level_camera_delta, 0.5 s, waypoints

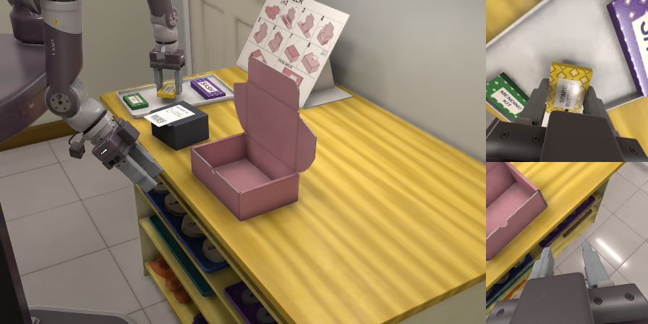R -185 600 960, 65 76 -6, -9 0 -100, 44. L -229 696 1623, 0 100 0, 97 0 -25, 52. Base. Camera 737, 0 51 86, 100 1 0

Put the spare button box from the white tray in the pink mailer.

R500500500 L524439414497522502498 B500500500
